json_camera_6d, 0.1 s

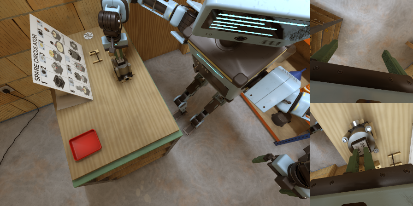R -186 -243 829, -2 42 91, -96 24 -13, 13. L 404 255 562, -3 42 91, 59 74 -32, 110. Base. Camera 838, 3 -41 -91
{"right": {"position": [-0.186, -0.243, 0.829], "rotation": [0.271, 0.877, -0.398, -0.962, 0.239, -0.129], "gripper": 0.013}, "left": {"position": [0.404, 0.255, 0.562], "rotation": [0.806, -0.529, 0.266, 0.592, 0.740, -0.320], "gripper": 0.110}, "base": [0.000, 0.000, 0.000]}

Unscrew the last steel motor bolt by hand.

{"right": {"position": [-0.198, -0.248, 0.830], "rotation": [-0.204, 0.886, -0.417, -0.979, -0.194, 0.067], "gripper": 0.013}, "left": {"position": [0.404, 0.255, 0.562], "rotation": [0.806, -0.529, 0.266, 0.592, 0.740, -0.320], "gripper": 0.110}, "base": [0.000, 0.000, 0.000]}
